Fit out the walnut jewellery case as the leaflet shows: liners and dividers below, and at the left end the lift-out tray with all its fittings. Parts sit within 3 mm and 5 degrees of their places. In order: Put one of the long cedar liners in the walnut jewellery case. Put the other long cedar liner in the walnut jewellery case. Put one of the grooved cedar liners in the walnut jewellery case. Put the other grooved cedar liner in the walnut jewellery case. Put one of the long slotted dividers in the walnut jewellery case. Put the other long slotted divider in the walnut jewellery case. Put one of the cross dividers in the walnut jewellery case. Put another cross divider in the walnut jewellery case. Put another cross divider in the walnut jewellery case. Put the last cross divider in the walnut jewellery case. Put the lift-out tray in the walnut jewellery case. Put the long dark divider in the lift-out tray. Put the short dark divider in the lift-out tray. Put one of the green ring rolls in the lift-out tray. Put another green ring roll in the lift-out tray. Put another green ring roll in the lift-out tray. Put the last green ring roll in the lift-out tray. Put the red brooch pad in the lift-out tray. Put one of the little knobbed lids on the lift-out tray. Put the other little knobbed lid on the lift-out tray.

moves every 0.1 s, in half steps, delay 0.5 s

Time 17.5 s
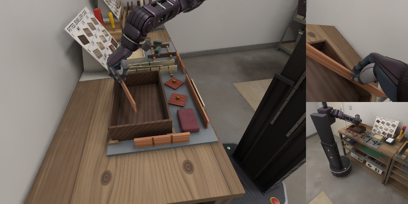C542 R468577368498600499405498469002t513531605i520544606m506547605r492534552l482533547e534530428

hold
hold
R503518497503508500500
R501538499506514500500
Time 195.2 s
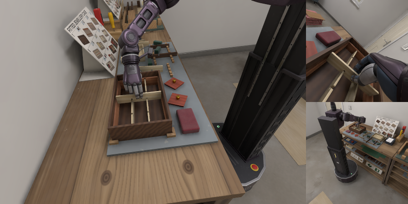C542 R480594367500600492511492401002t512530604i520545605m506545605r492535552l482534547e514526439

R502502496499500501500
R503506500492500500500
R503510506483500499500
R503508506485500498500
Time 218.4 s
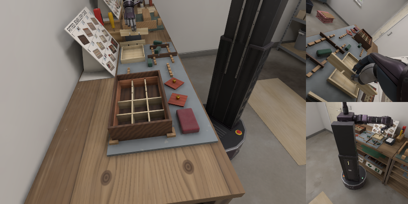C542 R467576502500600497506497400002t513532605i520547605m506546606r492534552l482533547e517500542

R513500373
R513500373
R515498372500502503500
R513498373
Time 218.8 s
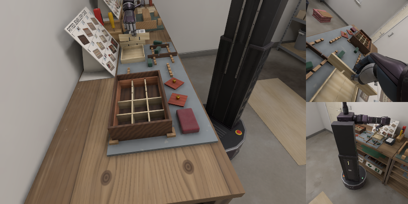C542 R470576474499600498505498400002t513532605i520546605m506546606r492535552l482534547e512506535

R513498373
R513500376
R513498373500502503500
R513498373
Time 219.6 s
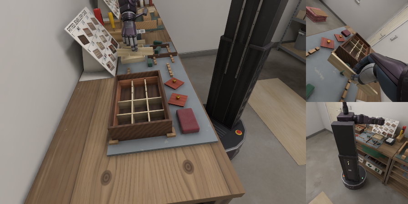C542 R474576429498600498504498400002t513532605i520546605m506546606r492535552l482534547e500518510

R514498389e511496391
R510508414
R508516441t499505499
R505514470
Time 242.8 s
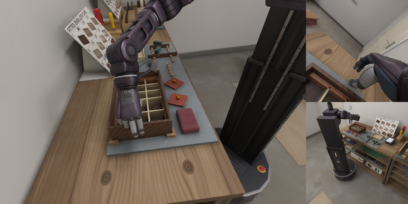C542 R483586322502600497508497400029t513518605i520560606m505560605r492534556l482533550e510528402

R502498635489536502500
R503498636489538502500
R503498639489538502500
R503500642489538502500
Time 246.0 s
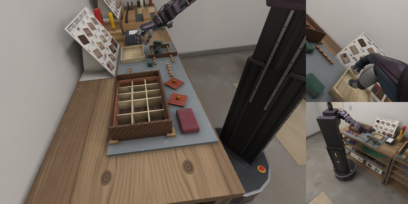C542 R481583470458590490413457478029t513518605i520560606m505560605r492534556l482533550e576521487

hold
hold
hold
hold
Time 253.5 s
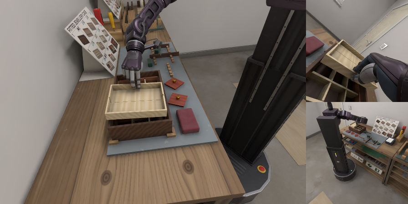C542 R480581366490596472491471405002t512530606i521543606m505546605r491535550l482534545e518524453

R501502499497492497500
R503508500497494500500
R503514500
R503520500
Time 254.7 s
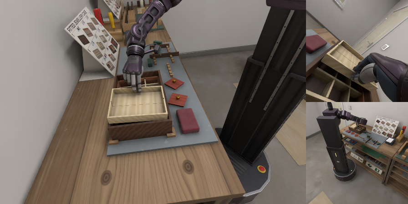C542 R480586366491595470494470405002t512530606i521544606m505546605r491535550l482534545e520528451

R500508497503500494500
R502504496502500496500
hold
hold
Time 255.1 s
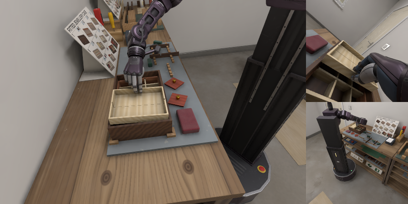C542 R480587367493595471493470405002t511530606i521544606m505546605r491535550l482534545e520528451

R503500500
hold
hold
R503506497
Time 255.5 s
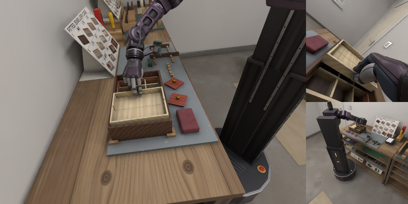C542 R480589366497596473492472404002t511530606i521544606m505546605r491535550l482534545e519529449

R503514497
R503518497
R504516496
R503510497
hold
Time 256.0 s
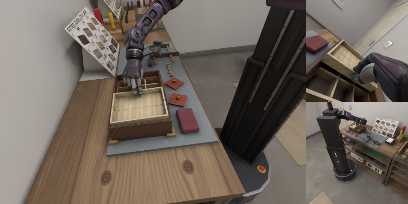C542 R480589366498596473492473404002t512530606i521544606m505546605r491535550l482534545e519530449

hold
Rt504512496i499497499m500495497r500501499
hold
Rt502506499i499498500m500497499
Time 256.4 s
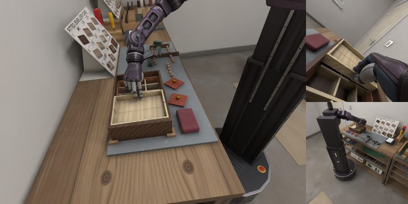C542 R480592366498596473492472404002t512530606i521544606m505546605r491535550l482534545e519531448

Rt500499500i500501500m500500501r500499501
Rt500498500i500502500m500502500
Rt500496500i500505501m500504500
Rt501491499i499512500m500511499r500500501l500500501
Rt501488499i500515500m500514500r500500503
Rt501492499i499511499m500509500r500499504
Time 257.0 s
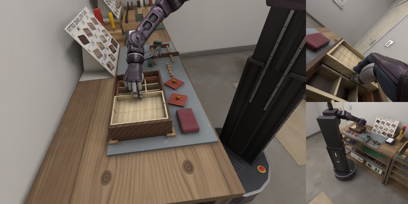C542 R480593366498596473492473404002t512530606i521544606m505546605r491536549l482534545e519532447

Rr500499504l501498503
Rr500500502
Rr500500502l500499503
R503484497t500501500
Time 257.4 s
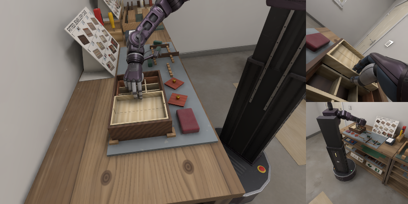C542 R480593366498596473492472404016t512524605i520551607m505554605r491534550l482534545e519532447

R501458499t500501500
R501450499l501500501
hold
R504490499
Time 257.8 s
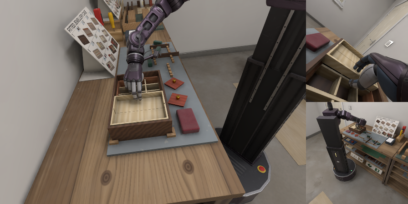C542 R480593366498596473492472404029t513518604i520560606m505560605r492534555l482533548e519532447

hold
R501498499
B500500499
B500500492
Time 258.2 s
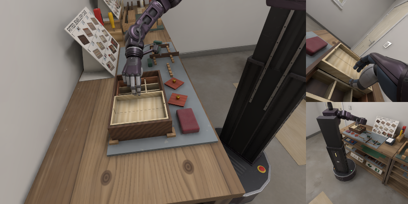C542 R480586366497596473492473404028t513519604i520560606m505560605r492534556l482533549e518528449

B500499480
B500499464
B500500451
B500500440
B499500432
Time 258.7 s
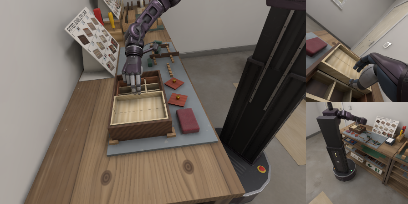C542 R480586366498596473492472404028t513519604i520560606m505560605r492534556l482533550e518528450

B499499426
B500499426
B500500427
B500500432
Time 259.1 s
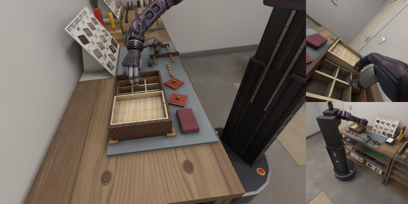C542 R478586382495596473481472406028t513519604i520560606m505560605r492534556l482533550e524528459

B500500440
B500499451
B500500464
B500500480
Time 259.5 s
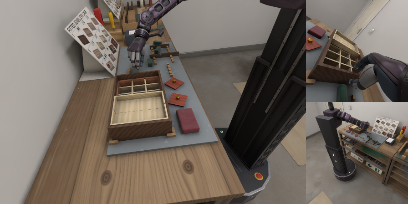C542 R479586412489596475461472412028t513519604i520560606m505560605r492534556l482533550e540528477

hold
hold
hold
hold
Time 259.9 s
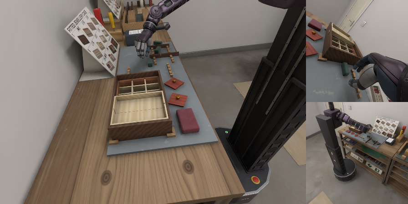C542 R485586435485596477447472420028t513519604i520560606m505560605r492534556l482533550e557528489

hold
R515506519504488499500
R528514539507474496500
R542522562512462495500
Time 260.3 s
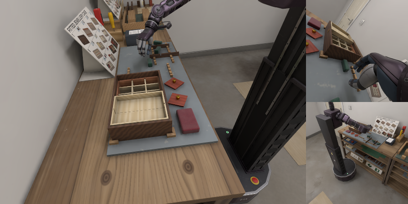C542 R485586437484596477445472421028t513519604i520560606m505560605r492534556l482533550e560528491

R550526574514456492500
R555528583519450494500
R559530584519448494500
R556528581519450496500
R552526574516454496500
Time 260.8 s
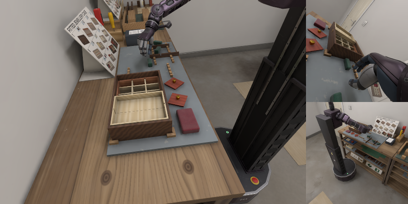C542 R488587441487597479451475416028t513519604i520560606m505560605r492534556l482533550e561528492

R543522561514460498500
R535518547511470498500
R520510528508482500500
hold
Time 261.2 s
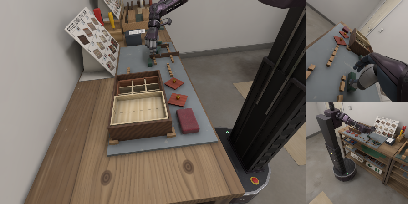C542 R498593457496599486479486403028t513519604i520560606m505560605r492534556l482533550e562527493

hold
hold
hold
hold
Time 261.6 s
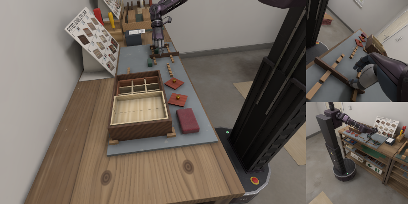C542 R507597470500600495506495400028t513519604i520560606m505560605r492534556l482533550e561526493

hold
hold
hold
R502500496
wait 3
R513498499
R521498499
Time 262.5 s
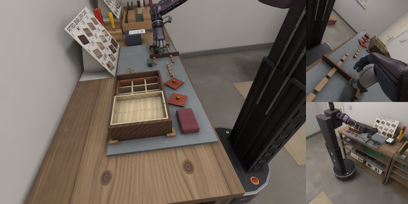C542 R507598471500600497509497400028t513519604i520560606m505560605r492534556l482533550e561526493

R521498499
hold
hold
hold
hold
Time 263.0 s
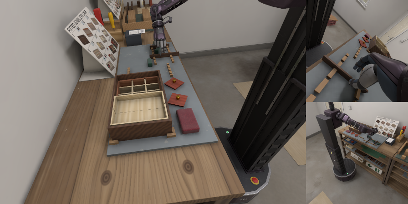C542 R509598471500600497509497400028t513519604i520560606m505560605r492534556l482533550e562526493

hold
hold
R501516499501500499500t500505500i500494500m500495500
R501532499
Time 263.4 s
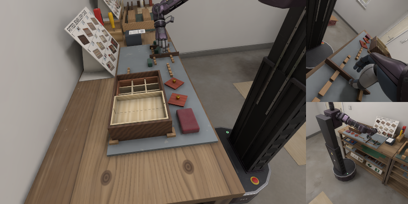C542 R510598471500600497509497400028t513519604i520560606m505560605r492534556l482533550e564525495

R500536497i500493500m500495500
R500528497t500504500i500493500m500495500
R501516499500502500500t500504500i500493500m500495500
Rt500504500i500493499m500495500
Rt500504500i500493499m500495500
Rt500504500i500494500m500495500
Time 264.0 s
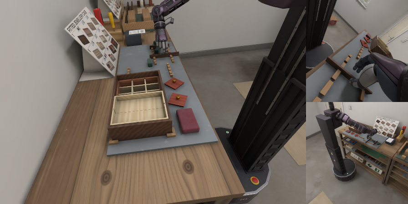C542 R511600471501600497509497400021t513522604i520556606m505557605r492534556l482533550e563526494

R500498497t500504500i500499500m500495500
Rt500505500i500500499m500494500
Rt500501499i500497499m500499499
R501494499t500504498i499494498m500499498r500500498l500500499
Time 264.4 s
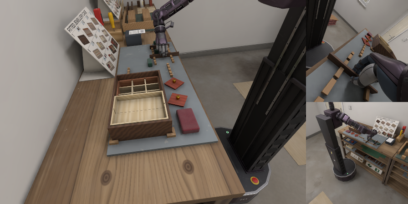C542 R511605471501600497508497400010t513527604i520548606m505551605r492534556l482533550e562529492

R501474499i499494499l500500498
R500448500t500504499r500500497
R501422499i499496499m500499500
R501406499l500501499
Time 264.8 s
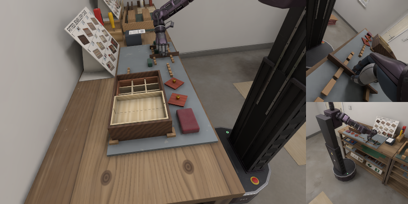C542 R510604471501600497508497400003t513530605i520546606m505546606r492534556l482533550e562529492

R500404497i499498499r500501498
R500416497
R502446496
hold
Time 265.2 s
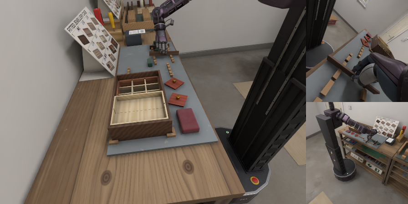C542 R510600471501600497508497400002t513530604i520544606m505545604r492533554l482533548e563526494

R500496497
hold
hold
B500504500
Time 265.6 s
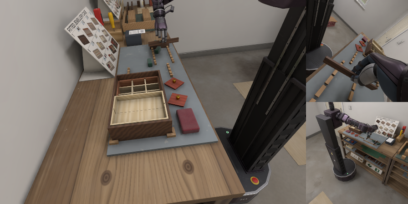C542 R510583471500600497508497400002t512530604i520543606m505546605r492534552l482534547e567517499

B500515500
R502498496 B500531500
B501544499
Rt502505499 B501554499
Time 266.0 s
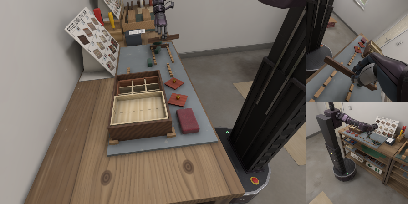C542 R510580471501600497508497400002t512530604i520544606m505546605r492534551l482534547e567515500

B501558499
B501555499
B501548499
B500535500
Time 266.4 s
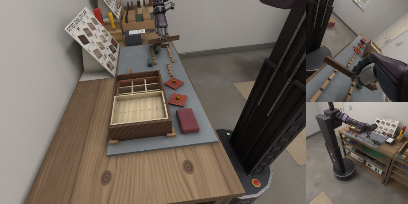C542 R511580467501600496508496400002t512530604i520544606m505546605r492534551l482534547e568515494

B500519500
hold
hold
hold
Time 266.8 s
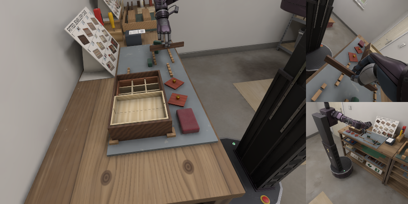C542 R513580441501600497508497400002t513530605i520544606m505546605r492534551l482534547e570515471

hold
hold
hold
hold
